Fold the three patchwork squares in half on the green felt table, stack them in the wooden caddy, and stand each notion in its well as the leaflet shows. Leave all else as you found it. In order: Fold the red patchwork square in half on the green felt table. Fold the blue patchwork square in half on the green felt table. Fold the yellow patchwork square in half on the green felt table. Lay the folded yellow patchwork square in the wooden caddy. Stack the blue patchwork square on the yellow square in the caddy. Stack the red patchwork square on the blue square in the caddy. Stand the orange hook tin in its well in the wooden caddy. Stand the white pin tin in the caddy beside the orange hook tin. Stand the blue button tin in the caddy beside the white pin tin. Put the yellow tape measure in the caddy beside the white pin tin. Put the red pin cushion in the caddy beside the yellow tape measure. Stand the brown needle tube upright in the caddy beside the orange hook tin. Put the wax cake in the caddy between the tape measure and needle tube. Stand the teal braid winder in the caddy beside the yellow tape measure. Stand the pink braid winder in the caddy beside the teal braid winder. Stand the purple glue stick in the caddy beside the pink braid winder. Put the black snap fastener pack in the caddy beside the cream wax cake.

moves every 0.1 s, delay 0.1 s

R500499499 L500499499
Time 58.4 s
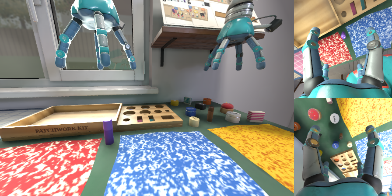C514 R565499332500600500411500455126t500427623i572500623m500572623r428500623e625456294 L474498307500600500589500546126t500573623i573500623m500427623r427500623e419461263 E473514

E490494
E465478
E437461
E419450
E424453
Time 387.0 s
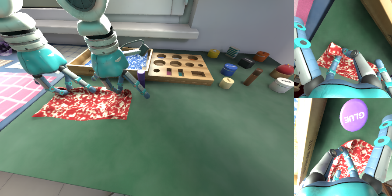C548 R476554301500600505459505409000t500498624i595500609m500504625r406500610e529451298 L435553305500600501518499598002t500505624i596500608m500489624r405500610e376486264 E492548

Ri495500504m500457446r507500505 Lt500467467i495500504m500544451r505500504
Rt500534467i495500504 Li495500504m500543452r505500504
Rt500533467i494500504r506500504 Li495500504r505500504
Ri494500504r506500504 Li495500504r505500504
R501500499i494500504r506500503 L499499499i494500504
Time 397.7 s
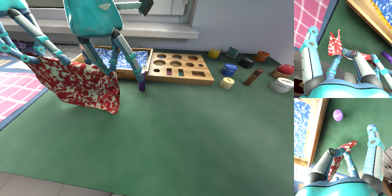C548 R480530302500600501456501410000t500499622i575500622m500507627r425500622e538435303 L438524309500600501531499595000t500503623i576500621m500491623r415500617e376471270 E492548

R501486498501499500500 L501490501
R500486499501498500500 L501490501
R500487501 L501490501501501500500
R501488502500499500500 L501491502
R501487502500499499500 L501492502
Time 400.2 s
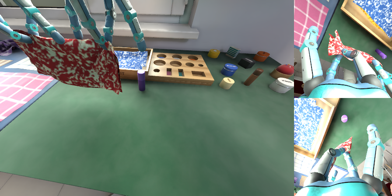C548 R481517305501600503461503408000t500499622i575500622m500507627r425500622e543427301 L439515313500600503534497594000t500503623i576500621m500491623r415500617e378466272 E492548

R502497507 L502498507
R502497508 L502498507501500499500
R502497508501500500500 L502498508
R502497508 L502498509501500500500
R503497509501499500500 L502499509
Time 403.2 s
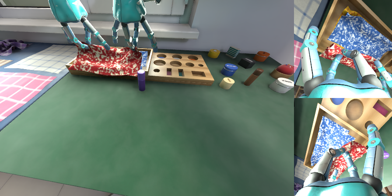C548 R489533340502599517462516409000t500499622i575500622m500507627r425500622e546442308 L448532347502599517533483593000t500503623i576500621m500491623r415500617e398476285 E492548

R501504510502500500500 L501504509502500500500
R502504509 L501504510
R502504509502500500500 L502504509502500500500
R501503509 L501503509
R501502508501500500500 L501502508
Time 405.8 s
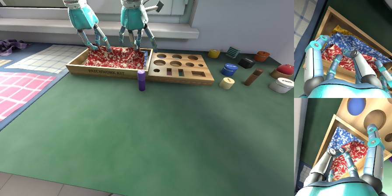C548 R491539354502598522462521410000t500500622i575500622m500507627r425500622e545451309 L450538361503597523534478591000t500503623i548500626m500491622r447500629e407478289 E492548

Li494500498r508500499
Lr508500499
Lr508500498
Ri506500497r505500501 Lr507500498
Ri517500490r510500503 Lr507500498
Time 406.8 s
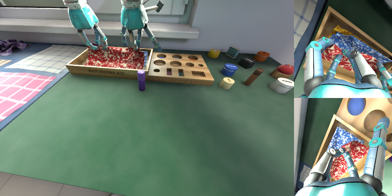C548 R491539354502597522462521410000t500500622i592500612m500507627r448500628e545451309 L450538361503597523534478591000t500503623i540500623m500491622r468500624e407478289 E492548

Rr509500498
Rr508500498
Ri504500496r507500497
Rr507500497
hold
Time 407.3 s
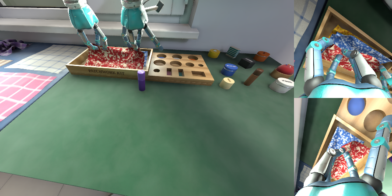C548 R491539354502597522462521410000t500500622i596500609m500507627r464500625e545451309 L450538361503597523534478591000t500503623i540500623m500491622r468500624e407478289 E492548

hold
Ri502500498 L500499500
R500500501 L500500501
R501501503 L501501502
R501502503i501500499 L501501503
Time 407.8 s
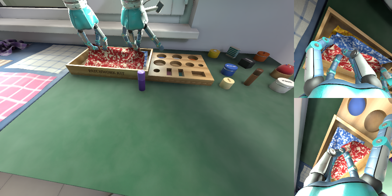C548 R491539354502597522462521410000t500500622i598500607m500507627r468500623e545452309 L449538361503597523534478592000t500503623i540500623m500491622r468500624e408478289 E492548

R500502503 L501501504
R500502503501499499500 L501502504500499499500
R501502503 L501502503
R501502503500500500500 L500502503500500500500
R501502503 L500502503
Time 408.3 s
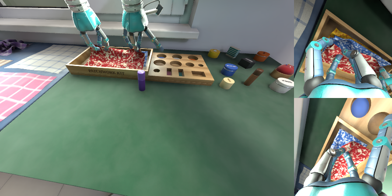C548 R491541357503597523463522410000t500500622i598500607m500507627r468500623e544454309 L450540363503597522533478592000t500503623i540500623m500491622r468500624e411479289 E492548

R501502503 L501503503
R501502503 L500503503
R500503503 L500502503
R500503502 L501502503
R500502502 L501502502
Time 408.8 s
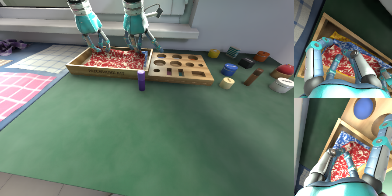C548 R491543359503597522462522410000t500500622i598500607m500507627r468500623e543457309 L450542366503597522533478592000t500503623i540500623m500491622r468500624e414480290 E492548

R501501502 L501502502
hold
hold
L500498499
hold
Lt500480483m500531474
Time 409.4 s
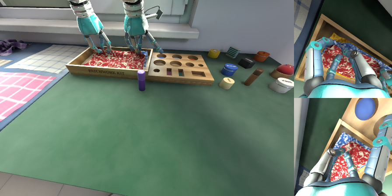C548 R491544359503597522462522410000t500500622i598500607m500507627r468500623e543459309 L450543367503597522533478592000t500503623i540500623m500491622r468500624e416481291 E492548

Lt500508500m500502496
Lm500491500
hold
Lm500487503
Lm500490502
Lm500493501
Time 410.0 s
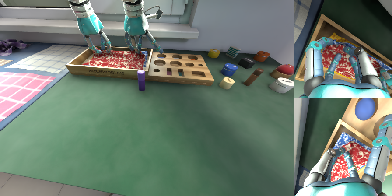C548 R492544360503597522462522410000t500500622i598500607m500507627r468500623e543459309 L450543367503597522533478592014t500511623i540500623m500484622r468500624e416481290 E492548

hold
hold
hold
Rt500519484m500461465
Rt500492500m500492494
Rt500489501m500509501
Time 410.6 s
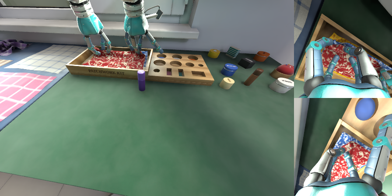C548 R492544360503597522462522410000t500499622i598500607m500507627r468500623e543459309 L450543367503597522533478592021t500511623i540500623m500477623r468500624e416481290 E492548

hold
Rm500509501
Rt500498501m500509500
Rm500509500
Rm500509499
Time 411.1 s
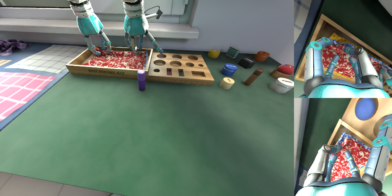C548 R492544360503597522462522410015t500488623i598500607m500517626r468500623e543459309 L450543367503597522533478592021t500511623i540500623m500477623r468500624e416481290 E492548

Rm500509499
Rm500505498
Rm500500497
hold
L500498499
R500495500 L500495500
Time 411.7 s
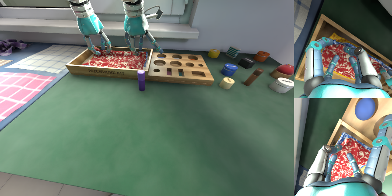C548 R492544360503597522462522410021t500488623i598500607m500523623r468500623e543459309 L450543367503597522533478592021t500511623i540500623m500477623r468500624e416481290 E492548

R500492501 L499492501
R500489501 L499489501
R501487500 L499487500
R501486499 L499486499
R501486498 L499485498
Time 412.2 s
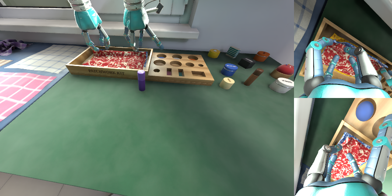C548 R492540360503597523462522410021t500488623i598500607m500523623r468500623e543457309 L450539367503597522533478592021t500511623i540500623m500477623r468500624e415479291 E492548

R501485496 L499485497
R502483496 L499484496
R502484494 L498484495
R502485493500501500500 L498484494
R502485493 L498485493
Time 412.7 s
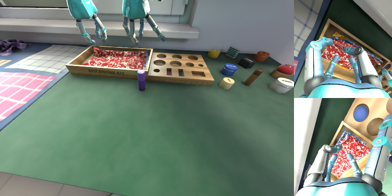C548 R492532358503597523462522410021t500488623i598500607m500523623r468500623e546450309 L449531366503597522533478592021t500511623i540500623m500477623r468500624e412475291 E492548

R502486493 L498485493
R502487492 L498486492
R502488491 L498487491
R502489491 L499489491
R503490491 L499490492500500501500
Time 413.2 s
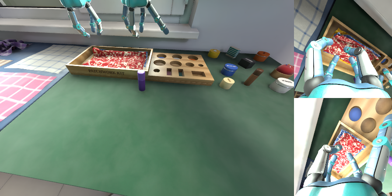C548 R494526355503597523462522410021t500488623i598500607m500523623r468500623e549443309 L448524362503597523533478592021t500511623i540500623m500477623r468500624e406472289 E492548

R502491492 L499491493
R502493493 L499492494
L499495496
hold
hold
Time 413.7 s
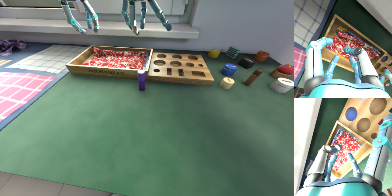C548 R494523352503597523462522410021t500488623i598500607m500523623r468500623e551439308 L447521359502597523533478592021t500511623i540500623m500477623r468500624e403470288 E492548

hold
R498501497499500500500 L501501498499500500500
R496504496 L501504497
R496506497499500500500 L501507497498500500500
R496507497498500500500 L501508497
R496507496 L502508497498500500500
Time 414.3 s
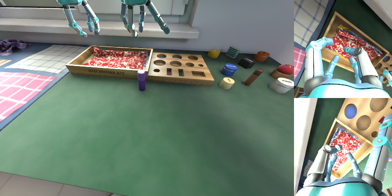C548 R493525351503598521462520410021t500488623i598500607m500523623r468500623e550440309 L448524358502598520533480592021t500511623i540500623m500477623r468500624e404471288 E492548

R496508496498500501500 L502508497
R497508498 L501509498498500500500
R497509498498500500500 L501509499498500500500
R498510498498500500500 L502509499498500500500
R498510498498500500500 L502510499498500501500
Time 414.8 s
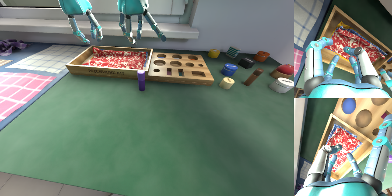C548 R491531349502599517462516409021t500488623i598500607m500523623r468500623e547445309 L448530358502599517533484593021t500511623i540500623m500477623r468500624e405473289 E492548

R499510499498500500500 L502510499
R500510499498500501500 L502510499499500500500
R500511500 L502511500498500500500
R501512501499500500500 L502512501498500500500
R502512502499500500500 L502512502
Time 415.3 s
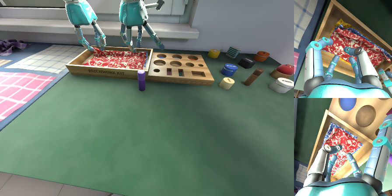C548 R491537349501599514461513409021t500488623i598500607m500523623r468500623e546451310 L450536358502599513533487593021t500511623i540500623m500477623r468500624e409476290 E492548

R503511503499500500500 L502511503499500500500
R503509504 L502508504
R503507504 L502506505
R502505506 L501504507
R501503509 L502503509
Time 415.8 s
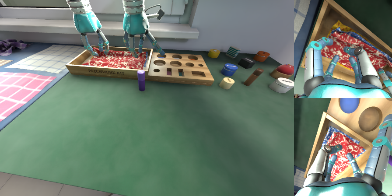C548 R492543352502599512461512408021t500488623i598500607m500523623r468500623e546456310 L450542360502599512533488594021t500511623i540500623m500477623r468500624e414479290 E492548

R501502510 L502502510
R501502509 L501502509
R501502508 L501502508
R501502507 L501502507
R501502506 L501502506
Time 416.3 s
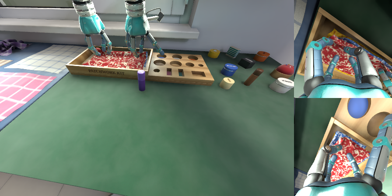C548 R492546357502599512461512409021t500488623i598500607m500523623r468500623e544461310 L451544365502599512533488594021t500511623i540500623m500477623r468500624e423480292 E492548

R501502505 L501502505
hold
R500498500 L500498500
R500494499 L500494500
R500490499 L500490499501500500500
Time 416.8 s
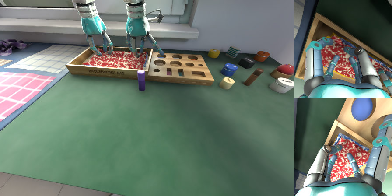C548 R493546359502599512461512409021t500488623i598500607m500523623r468500623e542464309 L451545367502599512533488594021t500511623i540500623m500477623r468500624e429480293 E492548

R501487499501500500500 L500487498
R501485498 L499486498501500500500
R501484498502500500500 L499484498502500500500
R501484497 L498483497
R502483495501500500500 L497483495501500500500
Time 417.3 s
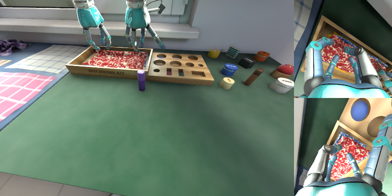C548 R493540359502599515462514409021t500488623i598500607m500523623r468500623e544458310 L451538367502599514533486593021t500511623i540500623m500477623r468500624e423477293 E492548

R502482494501500500500 L497483494501500499500
R503483493502500500500e505479499 L497483493502500499500
R503484492 L496484492
R503484491501500499500 L496484491501500500500
R504485491501500500500 L497485491501500500500
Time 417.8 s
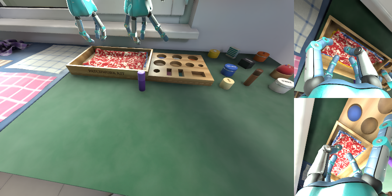C548 R495535355502599517461516409021t500488623i598500607m500523623r468500623e549452309 L450534364502599517533483593021t500511623i540500623m500477623r468500624e415477291 E492548

R504486491502500500500 L497486491502500500500
R505487490 L496487490
R505489489 L496488489501500500500
R505490490501500500500 L497489490
R504491491 L498490490501500500500
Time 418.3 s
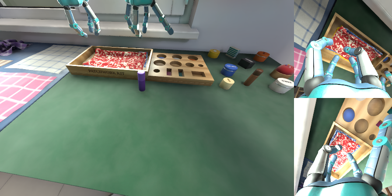C548 R498529350502598519462519410021t500488623i598500607m500523623r468500623e553444309 L448528359502598519533481592021t500511623i540500623m500477623r468500624e406474289 E492548

R504492492501500500500 L498491491
R502495494 L498495494
hold
hold
hold
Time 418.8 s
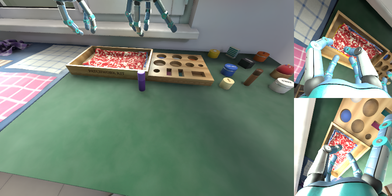C548 R499527348502598520462520410021t500488623i598500607m500523623r468500623e555439308 L447525356502598520533480592021t500511623i540500623m500477623r468500624e402473287 E492548

R501498499
L501497500
R500497499e500502500 Le500504501
Re501504499 Le499507500
Re502506499 L499498499e497508501
Re503507499 Le497507501
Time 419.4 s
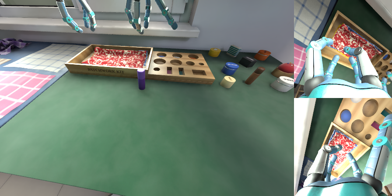C548 R498521348502598520462520410021t500488623i598500607m500523623r468500623e555435308 L446520357502598520533480592021t500511623i540500623m500477623r468500624e401469288 E492548

Re503508499 Le498509501
R500497499e503508499 Le498509501
Re503510499 Le498510502
Re503510499 Le498511502
Re503510499 Le498510502
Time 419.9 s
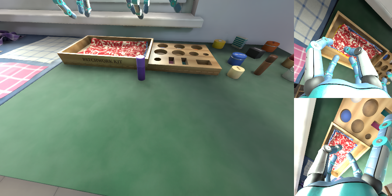C548 R498513343502598521462520410021t500488623i598500607m500523623r468500623e557432303 L446512352502598520533480592021t500511623i540500623m500477623r468500624e401466284 E492548

R500498498e503509499 L500498499e499509502
R500499498e502509499 Le499509502
Re502507499
L501499499
R500499499e500504500 L501499499e500504500
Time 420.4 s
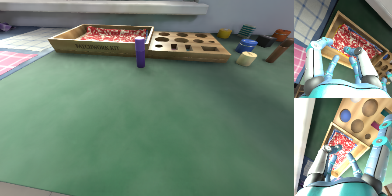C549 R496501343502598521462520410021t500488623i598500607m500523623r468500623e556424301 L444500352502598520533480592021t500511623i540500623m500477623r468500624e397459285 E492548

hold
hold
hold
hold
hold
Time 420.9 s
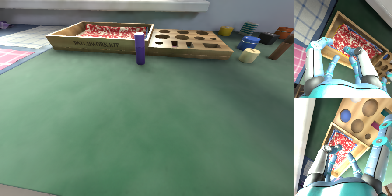C547 R498498344502598521462520410021t500488623i598500607m500523623r468500623e559422303 L446497352502598520533480592021t500511623i540500623m500477623r468500624e400457285 E492548

hold
Re506511507
R500500498e511522513
Re511525513 L500499500
Re510527512
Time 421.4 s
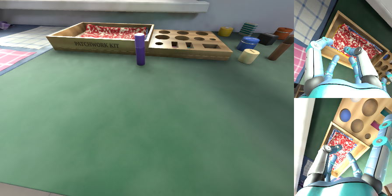C547 R498499344502598521463520409021t500488623i598500607m500523623r468500623e561427306 L447498352502598520533480592021t500511623i540500623m500477623r468500624e400457286 E492548

R500499498e508528511
R501500499499500499500e507529509
R500500499e504531508
Re502531507
R500500498e501531506 Le500499500
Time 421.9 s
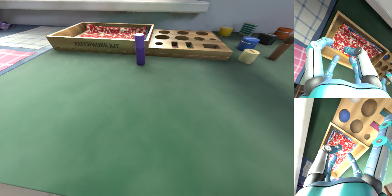C547 R498499344503598520463520409021t500488623i598500607m500523623r468500623e565442311 L446498352502598520533480592021t500511623i540500623m500477623r468500624e400457286 E492548

Re501530504
R500500498e497531503
Re497527501
hold
hold
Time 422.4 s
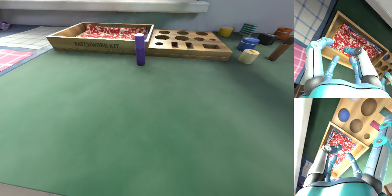C547 R498499344502598520462520410021t500488623i598500607m500523623r468500623e565459313 L446498352502598520533480592021t500511623i540500623m500477623r468500624e400457285 E492548

hold
hold
E494491
E480467
E460434
E441402
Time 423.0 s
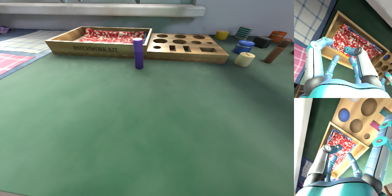C548 R494501343502598521463520409021t500488623i598500607m500523623r468500623e561461312 L442499351502598520532480593021t500511623i540500623m500477623r468500624e397458283 E490545

E428381
E425376
E432388
E448416
E470451
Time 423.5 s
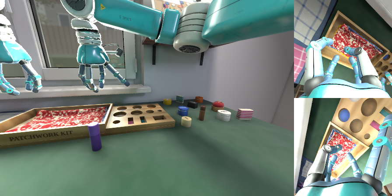C515 R455511330495598520495520402021t500488623i598500607m500523623r468500623e528471323 L404510321495598520500480598021t500511623i540500623m500477623r468500624e383468242 E470512

hold
hold
hold
hold
hold
hold
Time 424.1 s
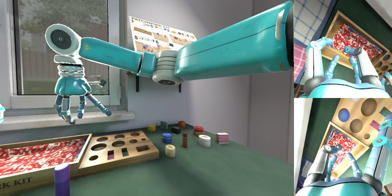C502 R446520326492598519509520402021t500488623i598500607m500523623r468500623e519480329 L396519309493598519486480597021t500511623i540500623m500477623r468500624e386478228 E464502

Rt500499500i500500499m500501500r499500500
Rt500488504i496500503m500510503r492500502
Rt500467506i489500508m500526504r479500503
Rt500453503i481500512m500541502r466500501
Rt500458498i484500510m500541498r467500498
Rt500472495i490500505m500528496
Rt500484495m500514496r489500497
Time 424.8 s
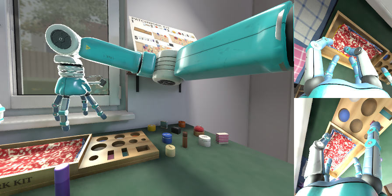C502 R446520326492598519509520402101t500445628i578500622m500559627r439500626e519480329 L396519309493598519486480597021t500511623i540500623m500477623r468500624e386478228 E464502

Rt500491497
Rt500494498
R501499500t500502500i497500499m500497500r504500500 L501498498t500509500i523500501m500502500r474500502
R505500500500502500500t500512500i489500498m500488500r512500500 L501496495t500518500i552500489m500494500r442500490
R510502501500504501500r512500500 L501494491499500499500t500525500i547500489m500485500r444500488
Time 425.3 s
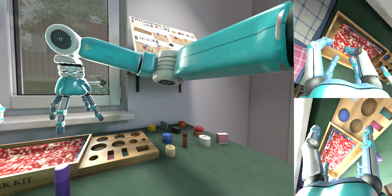C502 R446520326492598519509520402126t500428623i571500625m500572623r429500623e519480329 L396519309493598519486480597022t500513623i543500624m500477623r464500625e386478228 E464502

R513503503500504502500t500510499m500490499r511500499 L501492488t500521500m500483500r463500486
R514503504500504502500t500506499i492500498m500490499r511500499 L501491486498500499500i511500493r487500492
R516503504500505501500t500505500i489500500m500489500r512500500 L501491484i509500493r492500493
R517504504500506501500t500505500i488500500m500489500r506500500 L502490484498500500500r493500494
R518504504501506502500t500506500i495500500m500495500r506500500 L502490482498500499500
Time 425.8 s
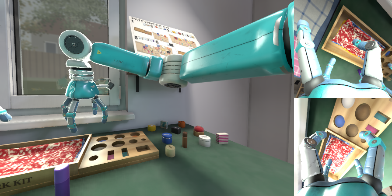C502 R452522328492598520500520402097t500444623i555500623m500554623r448500623e526482333 L396515302494598517486483597065t500539624i591500613m500461623r409500613e383476224 E464502

R519505505501505502500t500507500i495500500m500495500 L501490481498500499500r497500498
R520505506500505501500t500501500i494500500m500494500r506500500 L501491479497500499500
R521505506500506501500t500513499i474500496m500474496r525500496 L501491479497500499500
R522504506500507502500t500502500i499500500m500499500r501500500 L502492479498500499500
R521505506500506502500t500502500i501500500m500501500r500500501 L501493478498500499500
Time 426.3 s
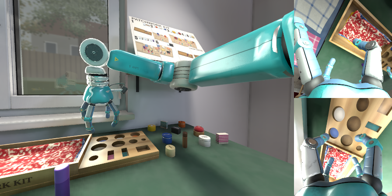C502 R463526331491597522489521403076t500451623i542500623m500541623r458500623e536485337 L397511292496599512485487598066t500540624i596500609m500460623r403500608e380474217 E464502

R521505507500506502500i512500501m500512501r488500501 L501493478497500499500
R521504508500506501500 L501493478497500499500
R521504508500506501500 L502493478497500499500
R521504507501506502500r498500500 L501494478498500499500
R521504507501506502500e513503501 L501495478498500499500e495491483
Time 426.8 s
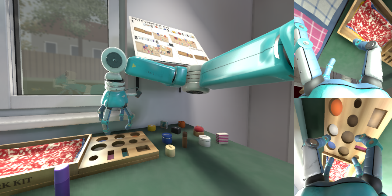C502 R474529335491597523477520405078t500454623i545500623m500545623r455500623e548488340 L397508280497600508485492599067t500540624i596500609m500460623r404500609e376472209 E464502

R519503507500506502500 L501495479497500499500e496491484
R519503507500505502500 L501495480497500499500e497493486
R518503507500505501500 L501496481498500499500e497498488
R516502506500505501500 L501496483498500499500e497499488
R514501505500505502500 L501497484498500499500
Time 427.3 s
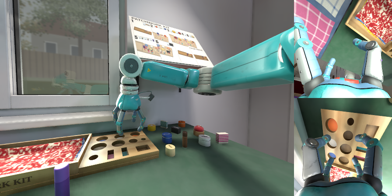C503 R482529341490596525466520408079t500454623i546500623m500546623r454500623e557487342 L395504272499600504486496599067t500540624i596500609m500460623r404500609e371467203 E464502

R513502505500505501500 L501497486
R511501504500504501500 L501497488498500500500
R506500502 L501498492
hold
hold
